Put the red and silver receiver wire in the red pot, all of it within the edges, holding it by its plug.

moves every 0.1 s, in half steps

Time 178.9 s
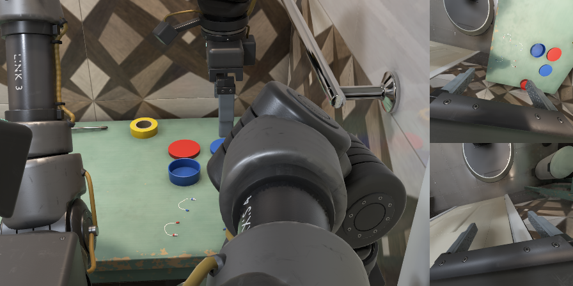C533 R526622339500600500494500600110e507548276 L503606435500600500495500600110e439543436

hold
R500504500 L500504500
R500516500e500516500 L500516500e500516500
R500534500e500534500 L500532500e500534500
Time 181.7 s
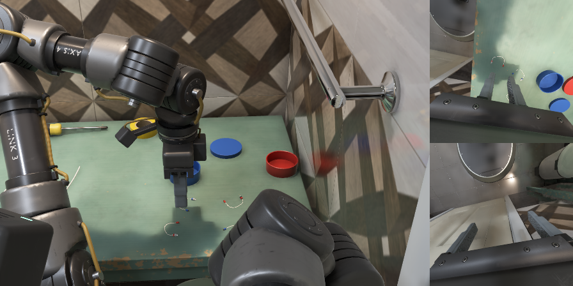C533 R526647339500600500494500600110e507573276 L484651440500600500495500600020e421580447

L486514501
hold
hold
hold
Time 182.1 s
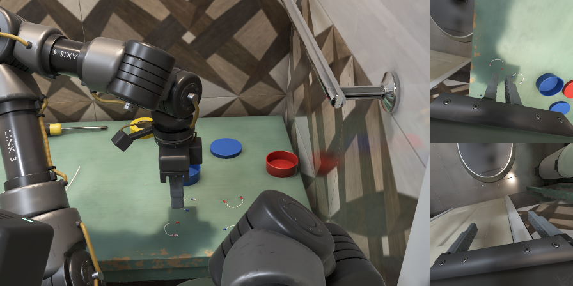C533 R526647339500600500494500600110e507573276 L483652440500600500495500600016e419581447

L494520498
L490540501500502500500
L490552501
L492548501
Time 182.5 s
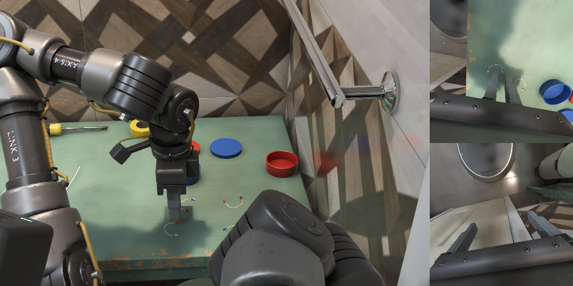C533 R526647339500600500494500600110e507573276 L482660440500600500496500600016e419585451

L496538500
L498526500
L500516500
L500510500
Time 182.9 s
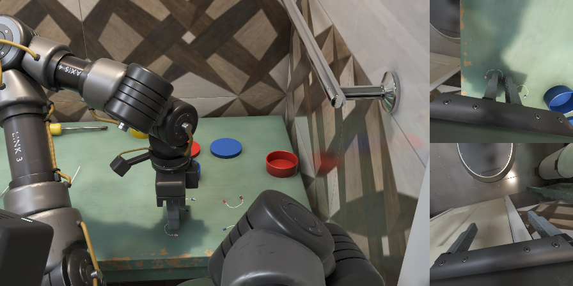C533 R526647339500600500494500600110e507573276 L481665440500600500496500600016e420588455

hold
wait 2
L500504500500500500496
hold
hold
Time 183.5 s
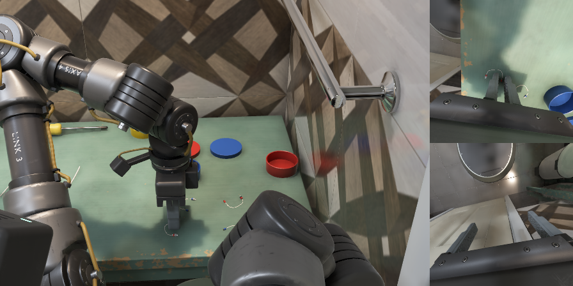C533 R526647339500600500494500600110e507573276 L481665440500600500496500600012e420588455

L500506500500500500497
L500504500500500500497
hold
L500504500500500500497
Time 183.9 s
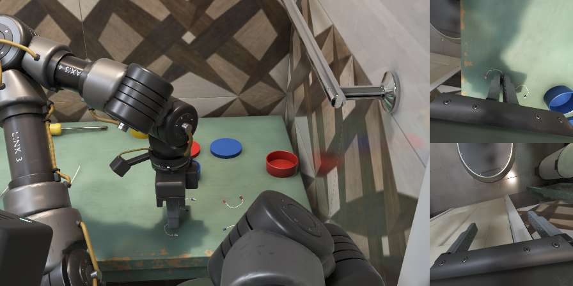C533 R526647339500600500494500600110e507573276 L481665440500600500496500600003e420588455

hold
hold
hold
L500504500500500500497
hold
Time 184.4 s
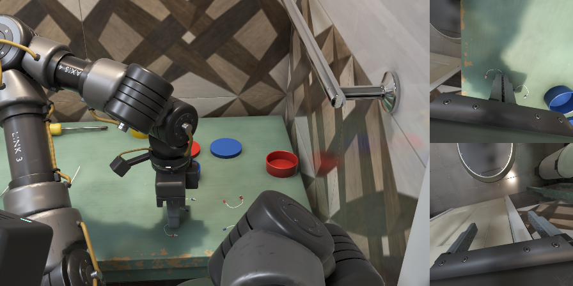C533 R526647339500600500494500600110e507573276 L481665440500600500496500600002e420588455

hold
L500504502500500500506
L500502500
L500490498
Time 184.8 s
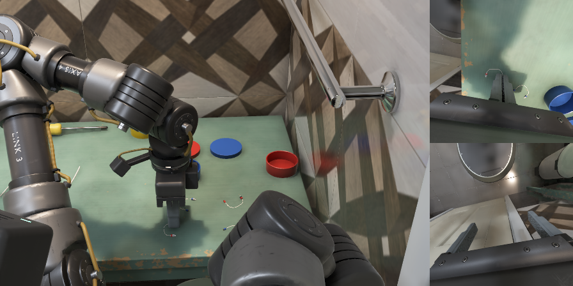C533 R526647339500600500494500600110e507573276 L481665440500600500496500600002e420588455

L501476492
L501460484
L500454476
L502446476500500496500
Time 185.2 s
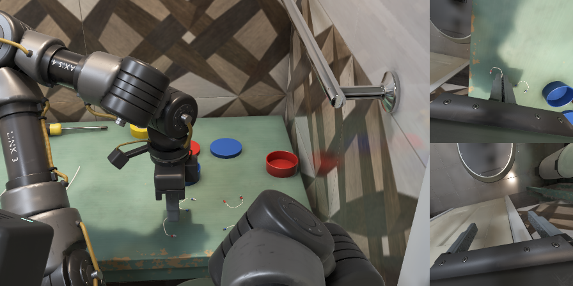C533 R526647339500600500494500600110e507573276 L481658437500600500496500600002e418584450

L507444483499500492500
L523442506499500488500
L540448529501500486500
L558464552501500486500
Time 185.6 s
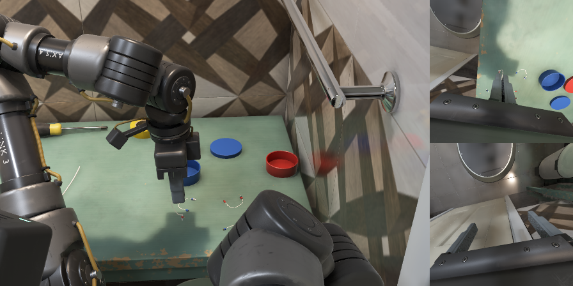C533 R526647339500600500494500600110e507573276 L486647437507600500496500600002e416580445

L569480565501500484500
L573492571501500484500
L575498571503500484500
L575500571503500484500
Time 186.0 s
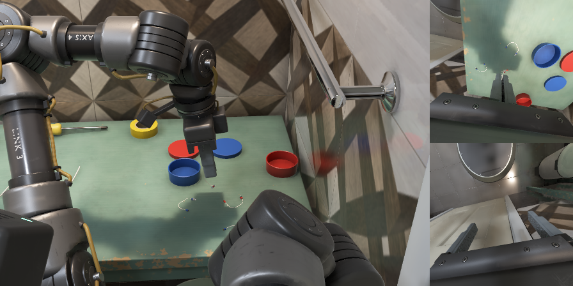C533 R526647339500600500494500600110e507573276 L500644451518598500497501600002e424581449

L575502569503500484500
L573502571501500482500
L573504571501500482500
L575504571501500482500
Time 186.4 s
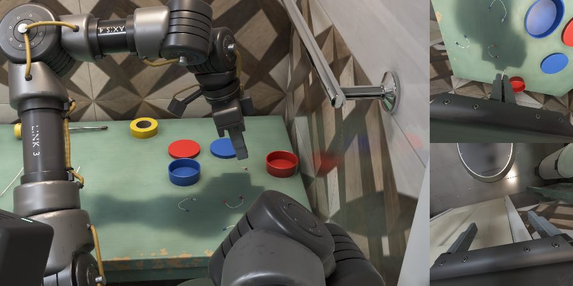C533 R526647339500600500494500600110e507573276 L515644465528596500497501600002e432584455

L575506569503500484500
L567506561503498484500
L556506552503498486500
L541504539501500488500
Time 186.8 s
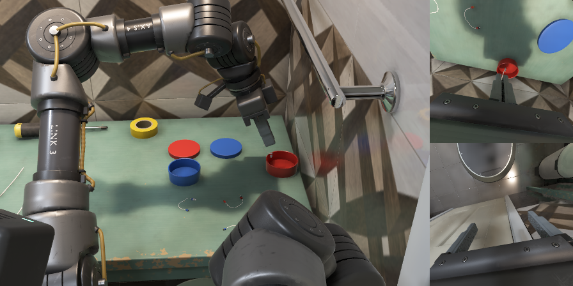C533 R526647339500600500494500600110e507573276 L528646478538593501497500600002e440588459

L528504526501500490500
L515502511
hold
hold
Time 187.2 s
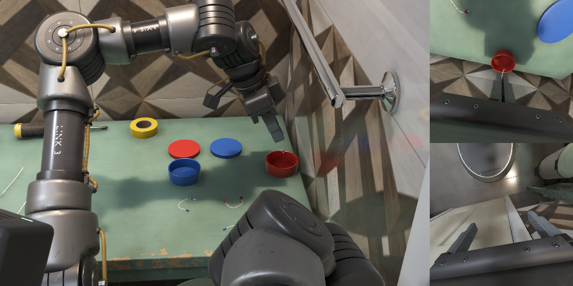C533 R526647339500600500494500600110e507573276 L532646481542591502497500600002e442590460

hold
L500500500
hold
hold
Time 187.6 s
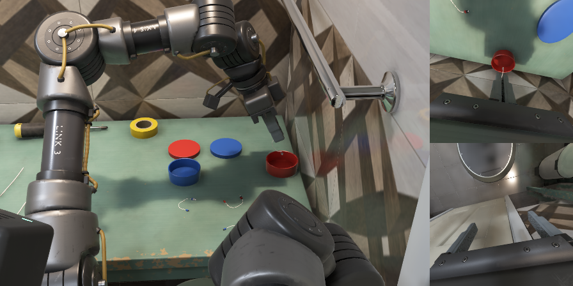C533 R526647339500600500494500600110e507573276 L532646481542591502497500600002e442590460

hold
hold
hold
hold
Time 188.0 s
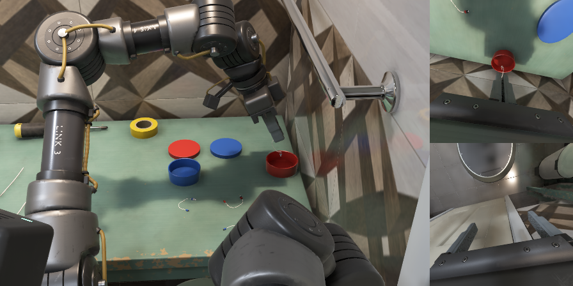C533 R526647339500600500494500600110e507573276 L532646481542591502497500600002e442590460

hold
hold
hold
hold
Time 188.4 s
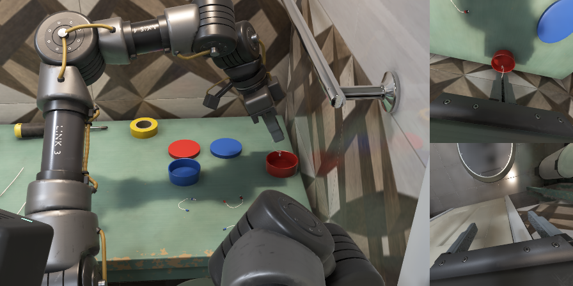C533 R526647339500600500494500600110e507573276 L532646481542591502497500600002e442590460

hold
hold
hold
hold
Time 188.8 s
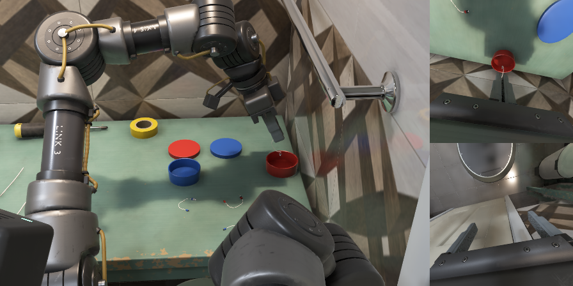C533 R526647339500600500494500600110e507573276 L532646481542591502497500600002e442590460

hold
hold
hold
hold
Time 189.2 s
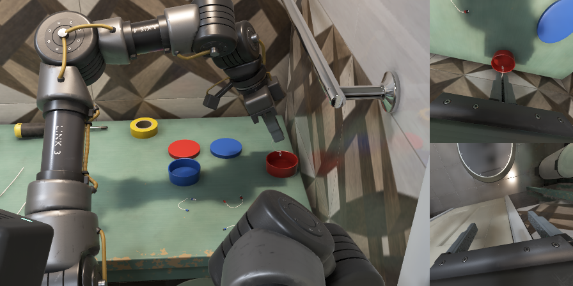C533 R526647339500600500494500600110e507573276 L532646481542591502497500600002e442590460

hold
hold
hold
hold
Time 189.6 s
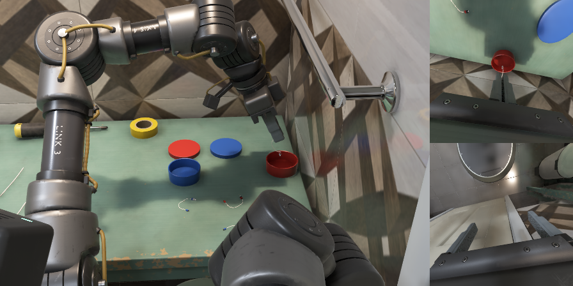C533 R526647339500600500494500600110e507573276 L532646481542591502497500600002e442590460

hold
L500508500
L500518500
L500528500
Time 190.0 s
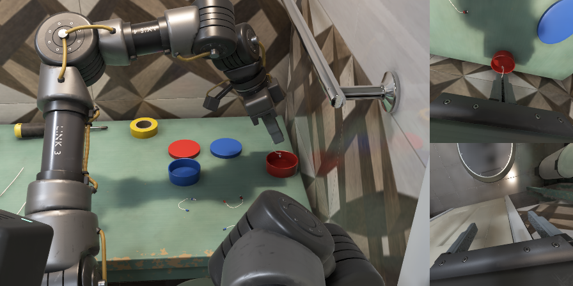C533 R526647339500600500494500600110e507573276 L532648481542591502496500600002e442591461

L500530500
L504526500
L508520499
L514514499
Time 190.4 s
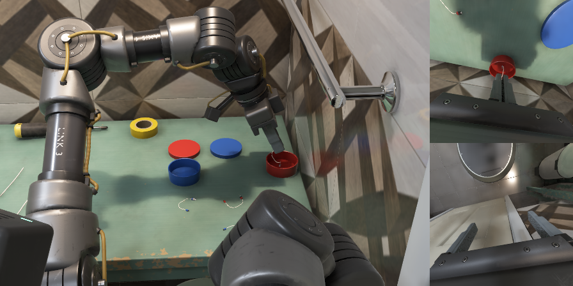C533 R526647339500600500494500600110e507573276 L532653481542591501497500600002e442594463

L516508499
L514508499
L510512499
L506520500
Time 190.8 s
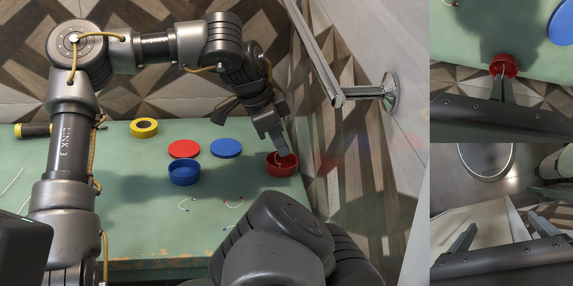C533 R526647339500600500494500600110e507573276 L535655481542591502496500600002e445594464

L504524500
L504526500
L504524500
L504522500
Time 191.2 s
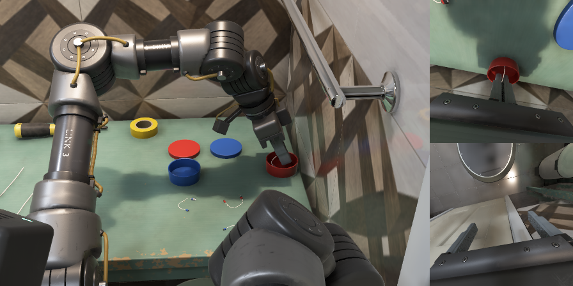C533 R526647339500600500494500600110e507573276 L536660481542591502497500600002e445597466

L502518500
hold
L500502500
hold
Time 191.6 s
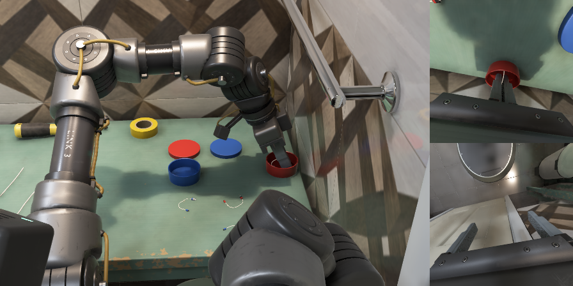C533 R526647339500600500494500600110e507573276 L536663481542591501497500600002e445598467

hold
L500500500500500500510
L500500500500500500506
hold
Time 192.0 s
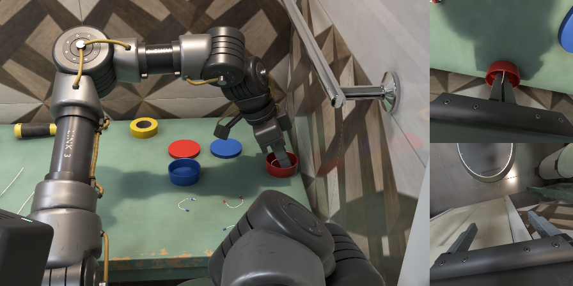C533 R526647339500600500494500600110e507573276 L536663481542591501497500600006e445598467

hold
hold
L500500500500500500497
hold
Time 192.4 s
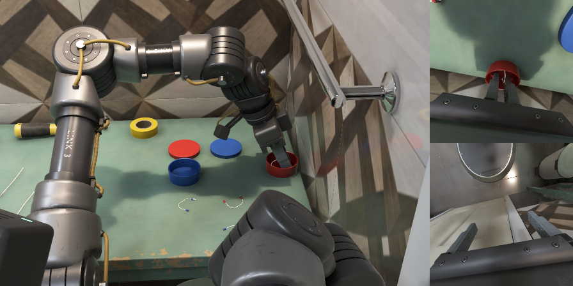C533 R526647339500600500494500600110e507573276 L536663481542591501497500600012e445598467

L500500500500500500497
hold
hold
hold
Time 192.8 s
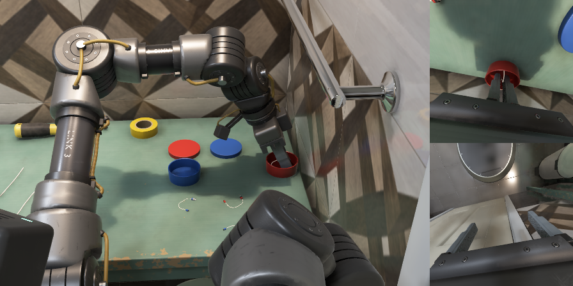C533 R526647339500600500494500600110e507573276 L536663481542591501497500600007e446598467

hold
hold
L496488498
L492474499
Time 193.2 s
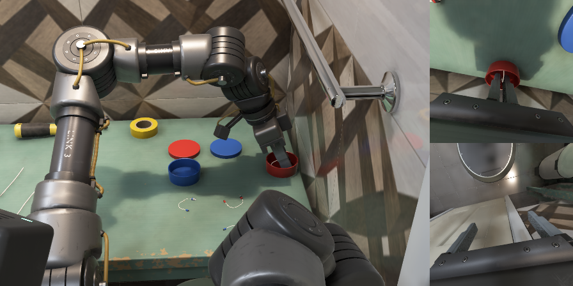C533 R526647339500600500494500600110e507573276 L536662481542591501497500600007e445598466

L486452499
L482436499
L480420499e484454469
L478416498e485452463
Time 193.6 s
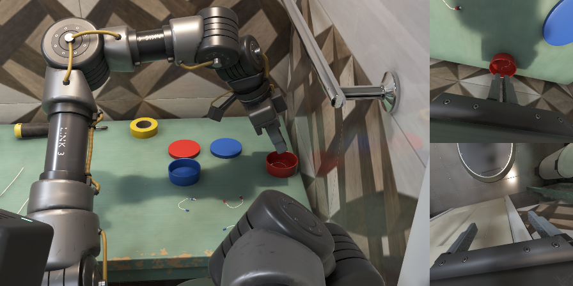C533 R526647339500600500494500600110e507573276 L533650481542591501497500600007e443592462

L480426497e488460467
L484446497e492472476
L492470501e497482486
hold
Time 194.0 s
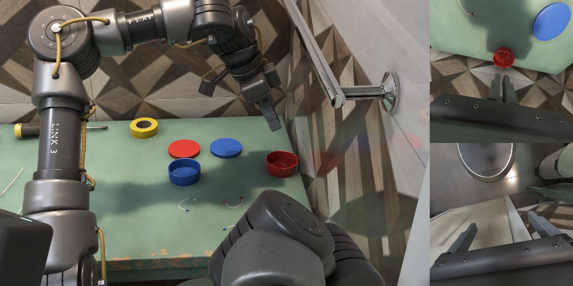C533 R526647339500600500494500600110e507573276 L530639481542591502496500600007e441585457

hold
L500500500
hold
hold
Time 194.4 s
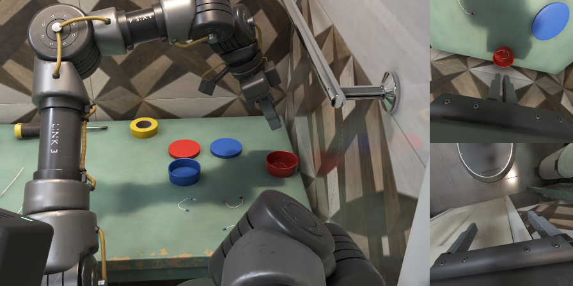C533 R526647339500600500494500600110e507573276 L530639481542591501497500600007e441585457

hold
hold
hold
hold
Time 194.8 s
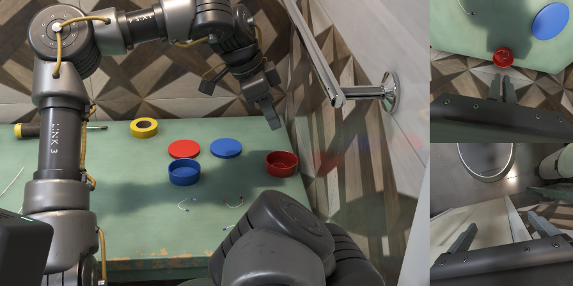C533 R526647339500600500494500600110e507573276 L530639481542591501496500600007e441585457

hold
hold
hold
hold
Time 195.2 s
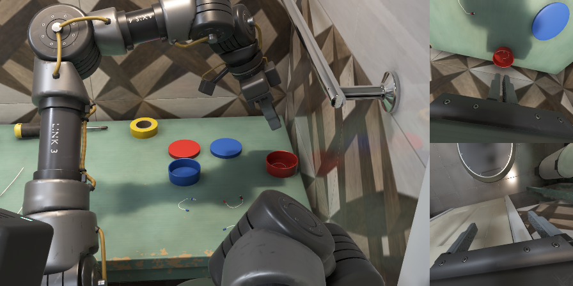C533 R526647339500600500494500600110e507573276 L530639481542591501497500600007e441585457

hold
hold
hold
